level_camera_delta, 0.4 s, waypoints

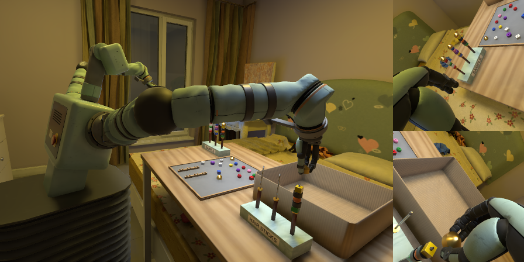R 278 199 484, 0 100 0, 73 0 68, 18, tips 13 23 104, 18 55 105, 3 54 105. L -238 131 1264, 0 100 0, -100 0 -4, 81, tips 13 10 103, 18 -89 104, 3 -90 105. Base. Camera 1209, 1 23 97, 100 -5 0

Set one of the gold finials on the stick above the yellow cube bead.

R497513501500500500486t501509498i500493498m500497499 L500500500 B500500500
